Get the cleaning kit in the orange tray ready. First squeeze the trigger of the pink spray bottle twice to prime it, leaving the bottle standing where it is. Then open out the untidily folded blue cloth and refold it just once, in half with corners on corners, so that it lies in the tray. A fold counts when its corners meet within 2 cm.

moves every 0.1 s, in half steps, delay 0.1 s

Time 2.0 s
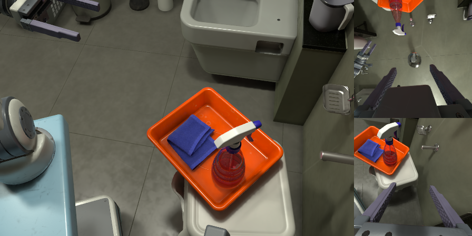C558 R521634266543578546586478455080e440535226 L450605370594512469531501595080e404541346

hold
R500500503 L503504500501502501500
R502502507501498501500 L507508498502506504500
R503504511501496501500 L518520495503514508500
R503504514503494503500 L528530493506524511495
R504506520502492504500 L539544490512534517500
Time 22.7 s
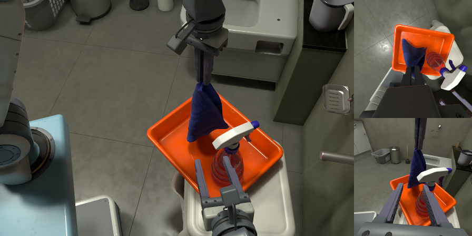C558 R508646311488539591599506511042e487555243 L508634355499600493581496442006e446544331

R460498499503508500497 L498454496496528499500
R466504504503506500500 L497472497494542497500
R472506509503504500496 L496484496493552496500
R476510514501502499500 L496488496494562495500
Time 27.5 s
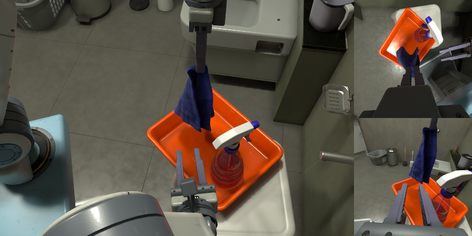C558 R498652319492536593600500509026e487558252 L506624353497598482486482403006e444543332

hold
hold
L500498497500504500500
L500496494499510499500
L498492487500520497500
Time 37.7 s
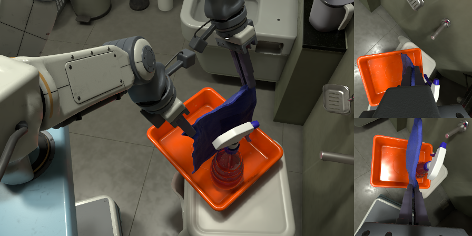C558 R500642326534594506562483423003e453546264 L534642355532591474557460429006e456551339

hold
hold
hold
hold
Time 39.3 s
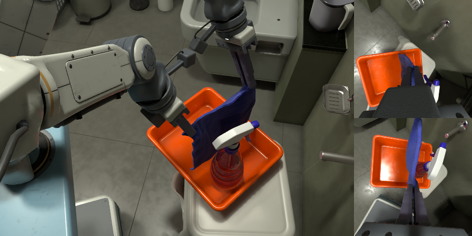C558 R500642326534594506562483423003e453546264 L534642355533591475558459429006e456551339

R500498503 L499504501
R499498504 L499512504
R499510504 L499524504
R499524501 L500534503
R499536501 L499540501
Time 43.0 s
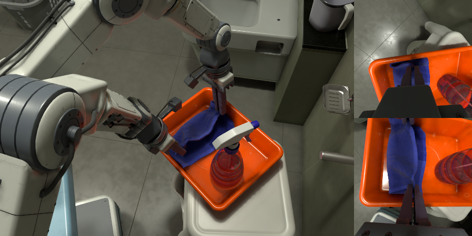C558 R494691338536592514562487422003e458570290 L522691368511597480564478426006e472575354

hold
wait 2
R496494502 L497494503
R492486506499500501500 L495486506500500497500
R485470513 L490470510498500493500
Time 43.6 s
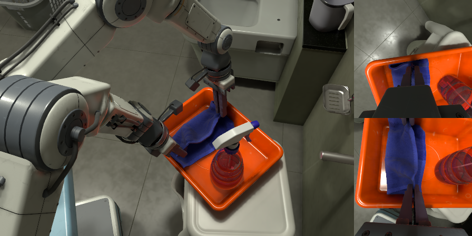C558 R494692337536592514562488422003e458571291 L522692368511597480564478426006e473576354

R477456519496500502500 L488456516497500489500
R470444524494500503500 L485444519497498486500
R466440525493500502500 L481440520495498485500
R466438525493502502500 L481438520495498485500
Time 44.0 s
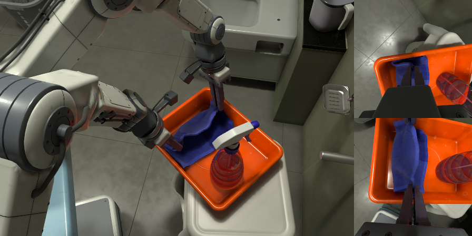C558 R490684341535593512562486423003e454567289 L520684370517596479562473427006e467568355

R466436525493502502500 L480436522494500483500
R468438525493502504500 L479438519494500483500
R470442521493500504500 L478442518494498483500
R477456516494500503500 L484454515497498486500
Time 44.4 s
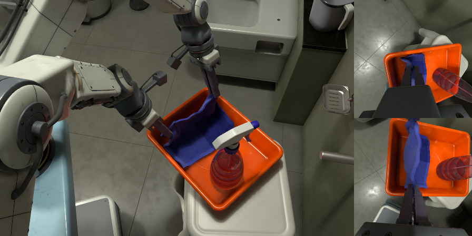C558 R484673345534594508562484423003e450563287 L516673374527593476559464428006e459561355

R483468512 L489468509
L494484503498500496500
hold
R500498500 L499498501
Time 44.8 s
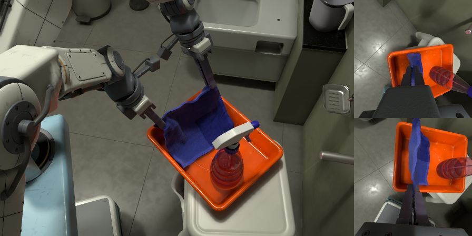C558 R481668347533594506562483423003e449562286 L514668375532591475558460429006e455559355

hold
hold
hold
R500500500 L500500500501500501500
L499498499502500504500
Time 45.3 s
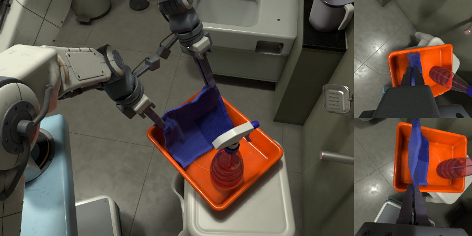C558 R481668347533594506562483423003e449562286 L514668375532591475558460429006e455559355

L497496500503502508500
R497500500 L496494502503502514500
L493494502506502520500
R496500499 L492494500508502524500
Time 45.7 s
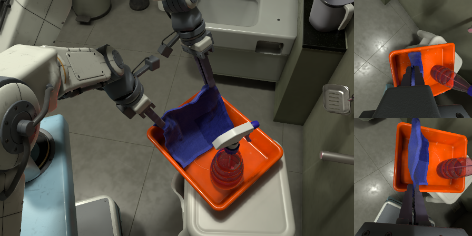C558 R481668347533594506562483423003e448562286 L514667376525594476560466428006e456559354

R496500499 L492494500508502524500
L493494502505502521500
L494494503505500515500
L497496503503500511500
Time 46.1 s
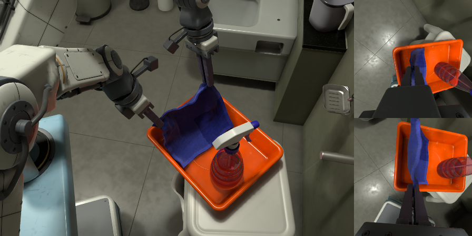C558 R481668347533594506562483423003e448562286 L512666376512597479563476426006e459560352

hold
hold
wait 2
R499502501 L499504501500500497500
R499506501 L500512503497500494500
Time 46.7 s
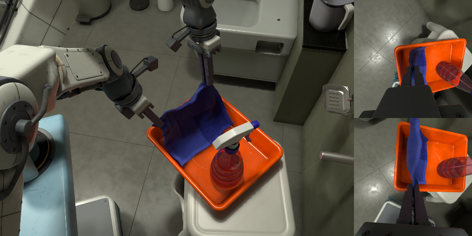C558 R481668347533594506562483423003e448562286 L512666376510598480564478426006e459560352

R499516504 L500524506492500488500
R502524507 L503536506489500482500
R506534505 L506548503488498481500
R513540501501500499500 L510558498489498482500
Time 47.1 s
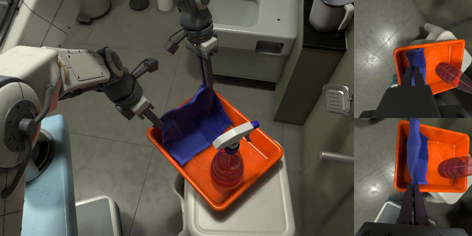C558 R480671347533594506562483423003e449565288 L512670377517596476562470427006e459562356

R524548489504500498500 L517560488494500492500
R532552478506500497500 L522558479500500500500
R537554472508500497500 L526554472505500510500
R536556470508500497500 L524554471506500514500
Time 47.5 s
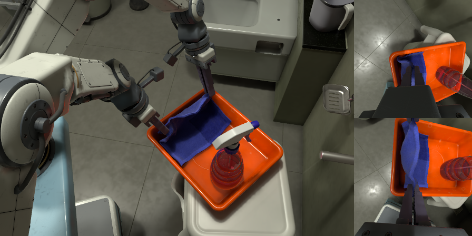C558 R485679345534594508562484423003e452568290 L516680375522594473561466428006e464568358

R534556472508500497500 L524552471508502515500
R530556476508500497500 L522550474508502515500
R523546481 L518540478508502512500
R517532488504500498500 L512530487505500510500
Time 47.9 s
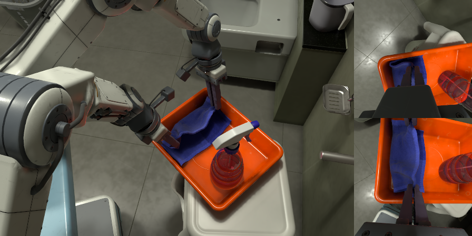C558 R491689341536592513562487422003e456571291 L520689370513596477563474426006e471575355

R508518494 L507514493
hold
L501500499
hold
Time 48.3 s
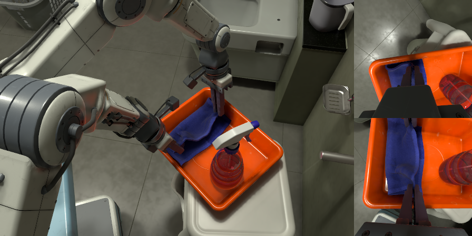C558 R492692340536592514562487422003e457572292 L521692369509597478564477426006e473577355

hold
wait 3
R501506496 L500506500
R503514494 L501514501
R504524493 L501522501
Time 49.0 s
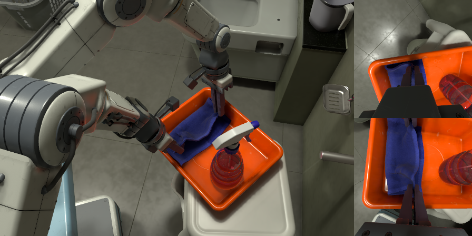C558 R492693340536592514562487422003e457573292 L521693369510597478563477426006e473577355

R505526491500500500510 L503522503
R504520493500500500504 L503518500
R504510493500500500511 L503508497500500500510
R505502494 L504502493
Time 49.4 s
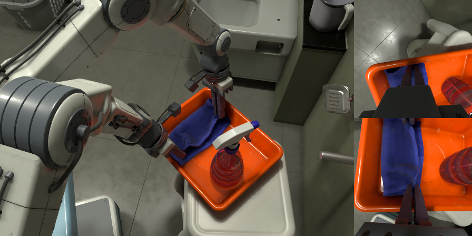C558 R493696338536592514562487422015e458575293 L521696369510597478563477426016e474580356

R508496491500500500510 L505496491500500500508
R508486491 L508488491
R508476488 L508476491
R507454490 L508454491
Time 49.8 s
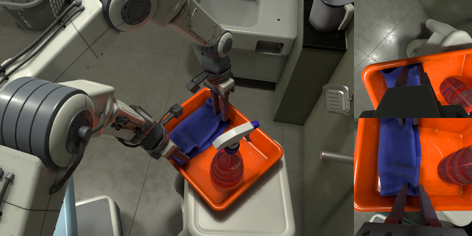C558 R494695337536592514562487423025e459574293 L522695367510597478563477426024e475579355

R503436491 L507434496
R494416495 L507416504
R486408498 L505408513
R479402499 L504402520
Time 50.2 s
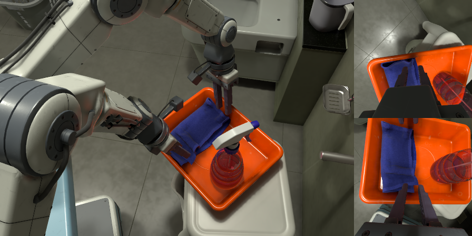C558 R494684336537592514562488422025e458567288 L524684367510597478563477426024e472573352

R475404501 L502404524
R475410504 L502410524
R476422502 L502422521
R483440501 L501442517
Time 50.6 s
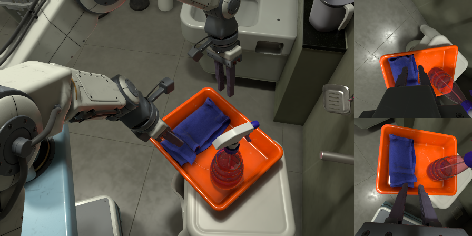C558 R490666336537592514562487422025e452555278 L524666371510597478563477426024e466565351

R489460500 L500460511
hold
R497492503
L500498500
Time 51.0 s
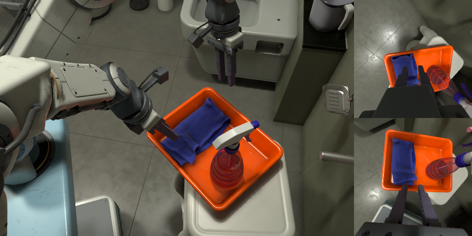C558 R488661336536592514562487422025e450553275 L524661373509597478564477426024e465564351

R500498500
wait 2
R503506500
R506516500500500503503
R513534498500500506500
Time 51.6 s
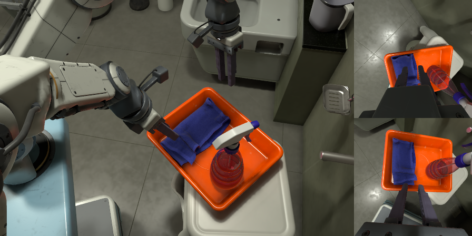C558 R488661336536592514562487422025e451553276 L524661373510597478564477426024e465564351

R520550496500498508506
R527570495500498511500
R531582493500498511510
R532590495501498514500
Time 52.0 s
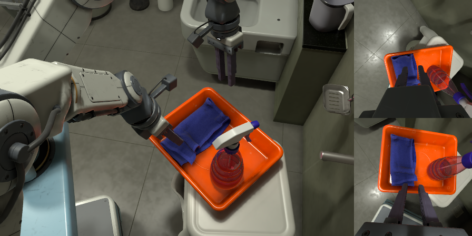C558 R491669336532594514563490423030e454556278 L524661373510597478564477426024e465564351

R532592495501498514500
R530584498500500511500
R524576498500500508500
R517562499
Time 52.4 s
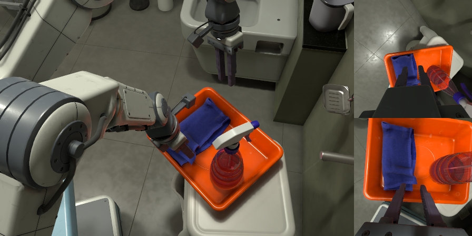C558 R497686335524596514564495423035e464568286 L524661373510597478564477426024e465564351

R513552498
R510542501
R507538501
R507532501
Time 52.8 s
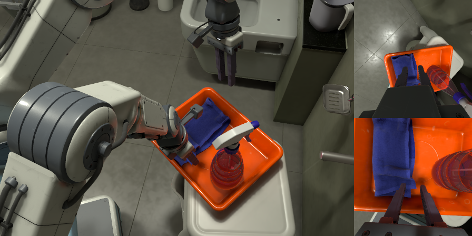C558 R500695335523596514564496423035e467574289 L524661373510597478564477426024e465564351

R504526501500500500494
R501514501
R499506504500500500492
R495500506
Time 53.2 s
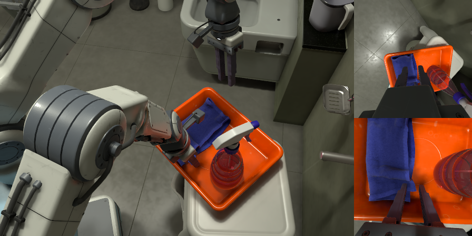C558 R500699335523596514564496423021e468576290 L524661373510597478564477426024e465564351

R495500506500500500490
R493498507500500500490
R495498506500500500495
R495498506500500500495
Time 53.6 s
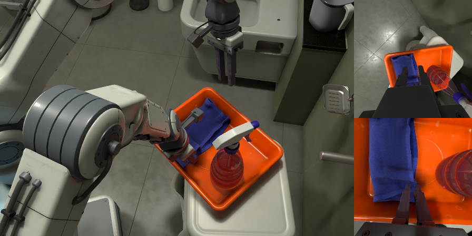C558 R499699336523596514564496423010e468577290 L524661373510597478564477426024e465564351

R496498504
hold
hold
hold
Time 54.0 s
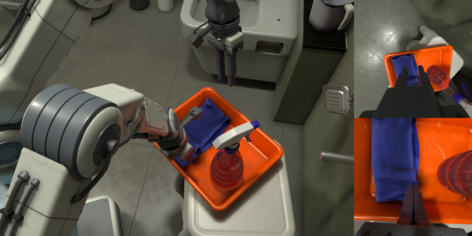C558 R499699337523596514564496423001e467577291 L524661373510597478564477426024e465564351

R500496500501500501506
R501492499501500501516
R504486496503498503500
R505484494503498503517
R508488494502500504500
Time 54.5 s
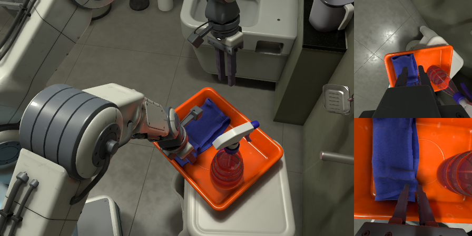C558 R499697337521596515565498424030e467575289 L524661373510597478564477426024e465564351

R508496494502500504507
R508504494
R504510496
R503514497
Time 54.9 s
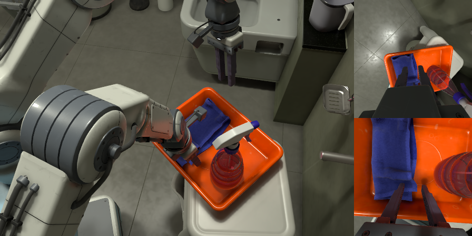C558 R500697336519597516565500424041e469575288 L524661373510597478564477426024e465564351

R501514499
R501514499
R500512500
hold
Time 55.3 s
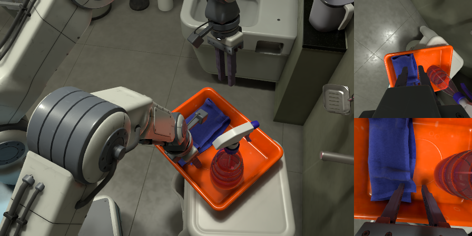C558 R501699335519597516565500424041e470576289 L524661373510597478564477426024e465564351

hold
hold
R499502501499500499492
R496502504500500497484
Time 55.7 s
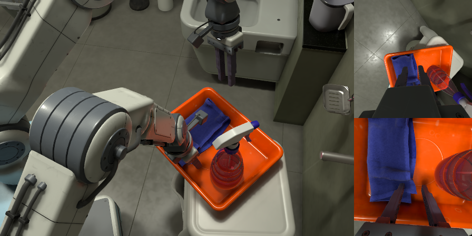C558 R501700336519597516565500424041e470577289 L524661373510597478564477426024e465564351

R495502506
R493502507499500499490
R492500509499500499490
R492500509499500499495
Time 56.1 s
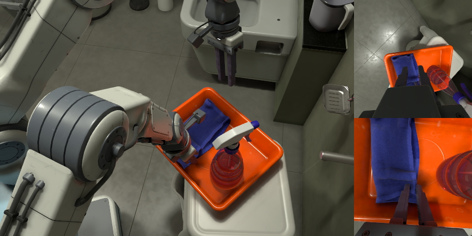C558 R500700337521597516565499424014e468577290 L524661373510597478564477426024e465564351

R492498509500500500500
R495498509500500500495
R496498507500500500495
hold
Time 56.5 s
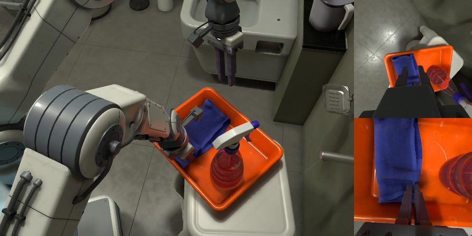C558 R498699338521597516565498424005e467577291 L524661373510597478564477426024e465564351

hold
hold
R496494502500500500490
R493488502
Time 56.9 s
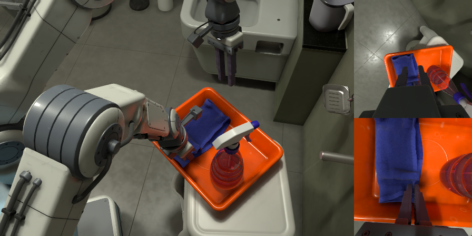C558 R498699338521596516565498424004e467577291 L524661373510597478564477426024e465564351

R485480502
R482476502
R475480501497502500500
R472486501496502499500
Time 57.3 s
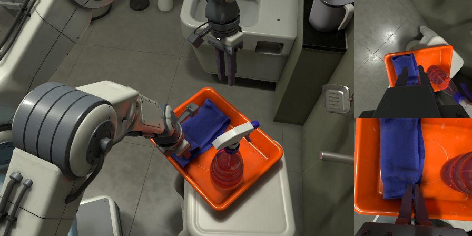C558 R496696339521596516565498424004e466575290 L524661373510597478564477426024e465564351

R473494502494502497500
R477496501
R489500500497500497500
hold
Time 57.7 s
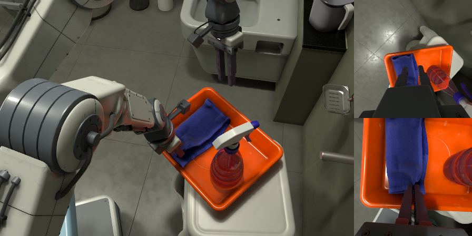C558 R491695339523597513564495423004e462573291 L524661373510597478564477426024e465564351

hold
hold
R499504499
R497510497500500500508
R496512496
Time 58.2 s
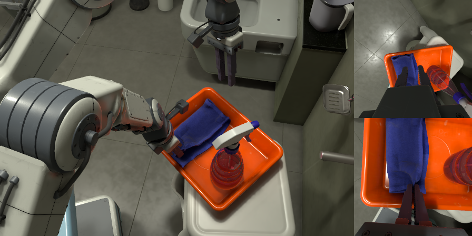C558 R491695339523597513564495423005e461574291 L524661373510597478564477426024e465564351

R497508494500500500510
R498504496500500500506
R501500496500500500509
R503496497
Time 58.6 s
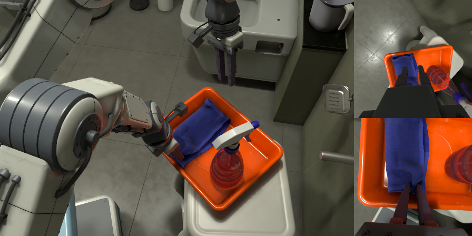C558 R491697338523597512564495423011e461574292 L524661373510597478564477426024e465564351

R504490496500500500511
R504478496
R504464496
R501446496501500499500
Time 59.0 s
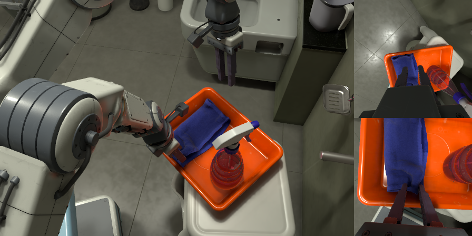C558 R491695337523597512564495423027e462573291 L524661373510597478564477426024e465564351

R500432494501500496500
R494420495503500491500
R490412496501500490500
R486408495501500487500
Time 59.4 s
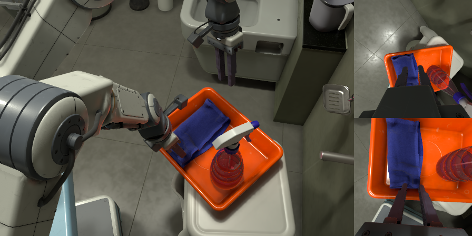C558 R491685337525596513564494423027e459565286 L524661373509597478564477426024e465564351

R484408496501502487500
R484416496501502487500
R487426496502502489500
R491446497501500490500
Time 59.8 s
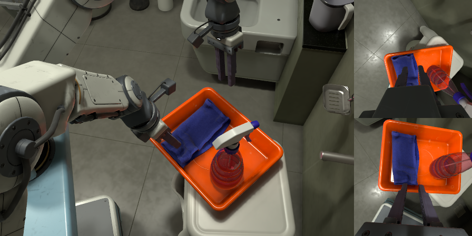C558 R489669336532594514563490423027e453556278 L524661373509597478564477426024e465564351

R494464497
R497482500
hold
hold
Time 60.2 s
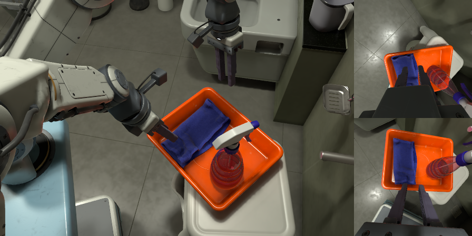C558 R488661335536592515562488423027e450552274 L524661373510597478564477426024e465564351

hold
hold
hold
hold
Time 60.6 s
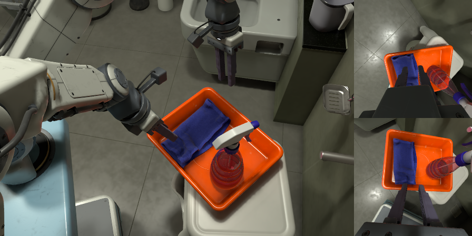C558 R488661336536592515562488423027e450552274 L524661373510597478564477426024e465564351

hold
hold
hold
hold
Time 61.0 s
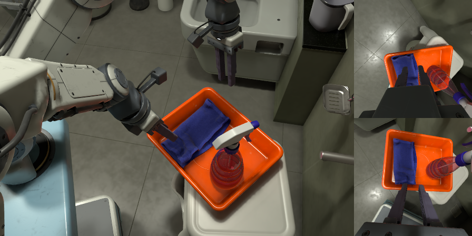C558 R488661336536592515562488423027e450552275 L524661373510597478564477426024e465564351

done
